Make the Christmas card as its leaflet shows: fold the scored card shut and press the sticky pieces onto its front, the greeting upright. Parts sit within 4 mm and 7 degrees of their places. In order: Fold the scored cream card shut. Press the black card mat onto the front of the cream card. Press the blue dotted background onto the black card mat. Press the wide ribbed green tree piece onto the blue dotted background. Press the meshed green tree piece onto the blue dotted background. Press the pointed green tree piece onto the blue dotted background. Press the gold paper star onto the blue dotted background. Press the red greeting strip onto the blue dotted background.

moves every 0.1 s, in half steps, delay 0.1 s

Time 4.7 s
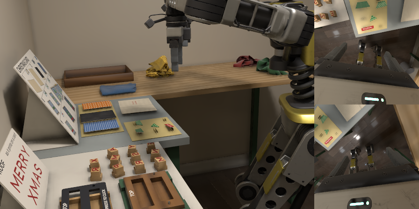C518 R530545578500600500519500598110e566510638 L516556514500600500519500598110e528506443

hold
B500500497
B500500490
B500500479
L500500502 B500500469
R500500502 B500500459
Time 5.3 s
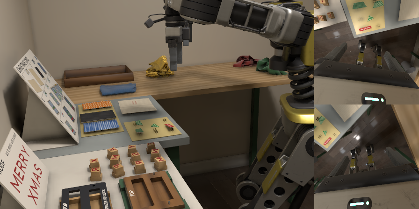C518 R533545583500600500524500597110e572510640 L515556519500600500524500597110e524506448

B500500450
R502500502 B500500442
L500500502 B500500435
B500500430
B500500425
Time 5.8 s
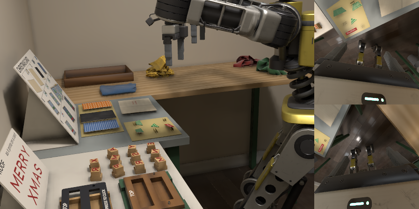C518 R548545600500600500545500589110e599510647 L516556542500600500545500589110e509506471

B500500422
B500500420
B500500420
B500500422
B500500424
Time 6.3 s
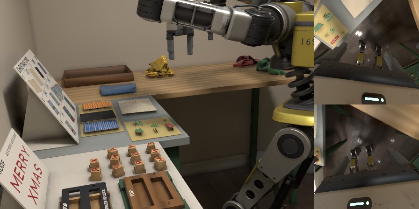C518 R573545617500600500569500572110e635510647 L526556571500600500569500572110e497506505

R500500500 B500500428
B500500433
B500500439
B500500447
B500500456
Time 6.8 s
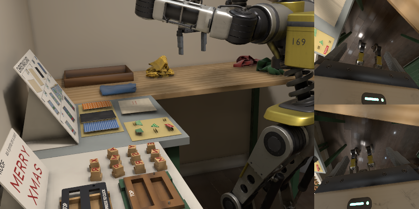C518 R595545625500600500584500555110e660510641 L538556590500600500584500555110e495506530

B500500465
R498500500 B500500474
L498500498 B500500485
R498500500 B502500494
R498500498 B511500499
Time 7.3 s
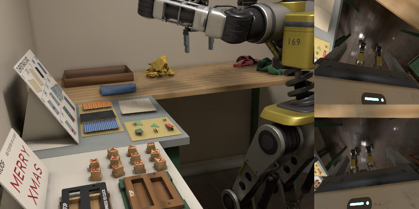C518 R604545626500600500589500546110e673510635 L545555598500600500589500546110e496506544

B526500500
B541500499
B551500498
B556500497
B555500497
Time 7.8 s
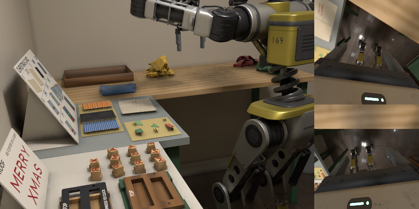C518 R595545646500600500589500545110e664510654 L535556617500600500589500545110e486506564

B548500498
B537500499
L502498496 B522500499
B507500501
B500500507
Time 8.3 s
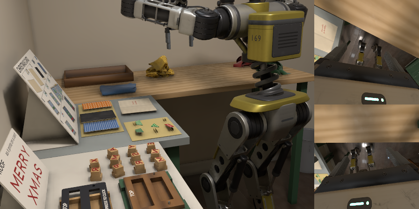C518 R587546661500600500589500545110e656510669 L527556633500600500589500545110e479506580

B500500518
B502500529
R496502502 B504500539
L498500498 B505500547
B506500555
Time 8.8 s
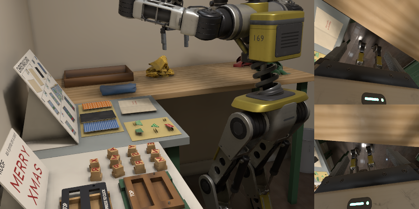C518 R575545660500600500583500555110e643510676 L519555625500600500583500555110e477506567

R498500500 B507500563
B507500570
B507501574
L500500498 B507501577
B508501579
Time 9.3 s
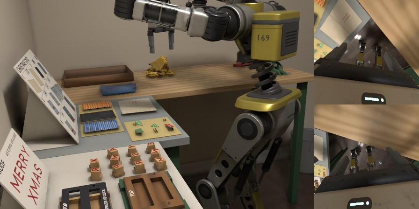C518 R551545654500600500568500573110e616510685 L504556607500600500568500573110e477506544

B508500581
B508500580
B507500577
B507501573
B507501569
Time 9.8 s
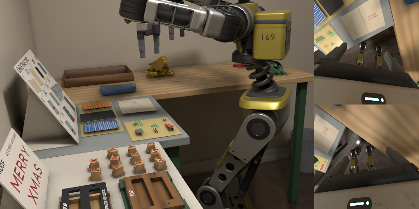C518 R520545638500600500541500591110e569510687 L492556578500600500541500591110e487506506

B506500563
B505500555
B504500546
L500500502 B504500537
B503500528
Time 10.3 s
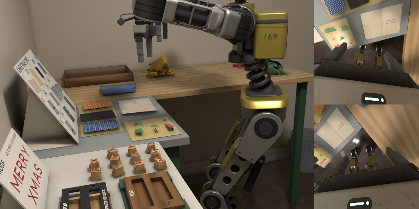C518 R505545623500600500523500597110e543510681 L489556559500600500523500597110e498506488

R500500502 B502500517
R502500502 L500500502 B501500507
hold
R500500502
hold
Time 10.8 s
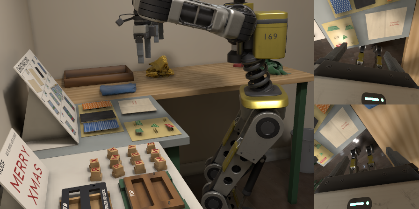C518 R503545621500600500520500598110e540510680 L488556557500600500520500598110e500506486

hold
R492514497496498500460e504498504 L496512500504496500460
R483532491492494501460e507502508 L492526501508492499460
R473554486484488503460e505524510 L486544499514488497460
R464572478476484504460e501548510 L482556499520484497460
R460582477472480504460e499566508 L478562500524480498460
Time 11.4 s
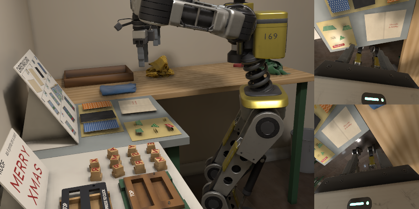C518 R499554619499600491513509599039e540515682 L486563557501600508513492599051e501512481

R458586475470480502470 L478566502526480498488
R458592475468480502500 L478568502526480500500
R460594475468478500500 L478570500524480500500
R462596477470480500500 L478576500524480502500
R464596478472482500500 L478580500524480502500
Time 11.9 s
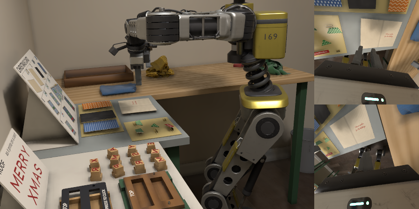C518 R489576613502594466496534594000e539530681 L481579557499596528496472596024e504522473

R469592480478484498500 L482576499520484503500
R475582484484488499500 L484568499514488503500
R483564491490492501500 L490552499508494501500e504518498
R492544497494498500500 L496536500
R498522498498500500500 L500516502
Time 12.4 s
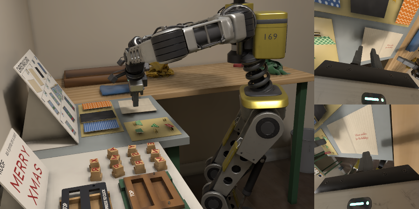C518 R481600608509586450485551585000e536546675 L476599557493590543485457589024e508532469

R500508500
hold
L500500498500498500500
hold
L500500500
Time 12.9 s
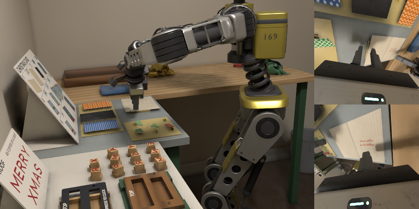C518 R481602608509586449485552584000e536546675 L476600557493590543484457589024e508533469

L502498502
R502498504 L511494507498500500500
R505496510 L521490515496500500500
R507494518500498500500 L540488523494500498500
R510494521 L554486530492498499500
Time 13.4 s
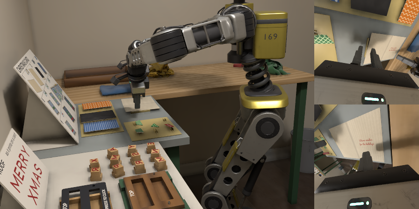C518 R481601609509586449485552584000e537546675 L479599558493591541484458589024e507532470

R510496523 L561490534490498499500
R510498523 L557500534490500499500
R507504518500498500500 L540514523492500499500
R505508510 L523522512
R502508504 L510516503
